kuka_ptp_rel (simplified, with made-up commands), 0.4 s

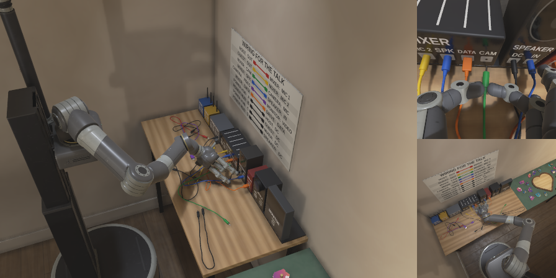R joints 65 109 67 109 34 -68 0, 709 -70 46, 72 -10 -68, -5 -99 10, 4, tips 0 -16 159, 30 94 177, 0 11 161, -30 94 176. Torso joints 924. Base. Camera 155 -1349 1382, 26 72 -64, 94 -35 -1

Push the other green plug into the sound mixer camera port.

PTP_REL {A1 1.00, A2 -1.53, A3 -0.70, A4 -1.55, A5 -0.48, A6 8.44, A7 -3.62}
GRIP(0.0)
SET_thumb({thumb_x 0.0, thumb_y -4.0, thumb_z 2.5})
SET_index({index_x 0.0, index_y -0.2, index_z -0.1})
SET_middle({middle_x 0.0, middle_y 4.6, middle_z 3.8})
SET_ring({ring_x 0.0, ring_y -0.6, ring_z -0.3})
